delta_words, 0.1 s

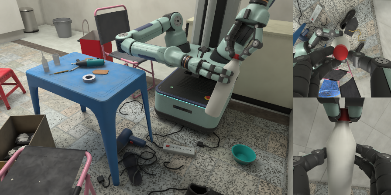R 330 367 725, 72 0 -69, -64 -37 -67, 50, tips 0 -40 175, 15 32 178, -15 32 178. L 351 281 746, -25 93 -26, 53 -9 -85, 19, tips 0 22 175, 15 -26 178, -15 -13 175. Camera 1011, 1 54 84, 100 -2 0

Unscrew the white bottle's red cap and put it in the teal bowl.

R left 2 near 1 cw 1 tipright 1 close 15t500532490i500473491m500473490 L right 2 ccw 1 close 15t500470486i500528489m500512495
